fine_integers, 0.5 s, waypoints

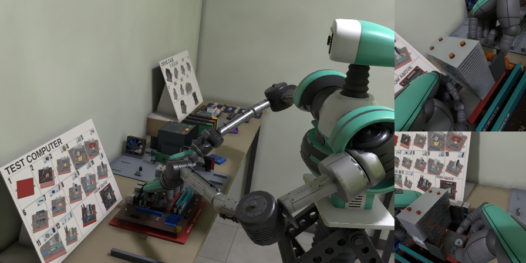R 489 -195 895, 11 64 -76, 99 -14 2, 11, tips 15 29 124, 15 65 126, 7 44 74, -10 41 66, -22 40 59. L 516 -99 862, -8 -12 -99, -74 68 -3, 7, tips 17 -31 106, 18 -63 108, 6 -44 74, -10 -40 66, -21 -39 59. Base. Camera 434 1057 1565, -1 -94 -35, -99 -3 10
48890,-19546,89495,-19563,-17102,-7364,1069,1495,2886,12395,1521,6528,12552,654,4381,7394,-957,4054,6560,-2169,3955,5897,51574,-9862,86216,12108,-27658,1248,710,1708,-3123,10612,1788,-6309,10831,610,-4357,7366,-1007,-4017,6606,-2128,-3903,5899,0,0,0

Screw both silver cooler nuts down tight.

48872,-19562,89464,-19563,-17101,-7364,1072,1510,2810,12402,1510,6539,12550,650,4381,7405,-960,4046,6502,-2150,3975,5841,51565,-9873,86194,12109,-27658,1245,0,1909,-4413,9981,2098,-4899,10142,615,-4317,7110,-1008,-4022,6322,-2136,-3909,5731,-14,0,-2
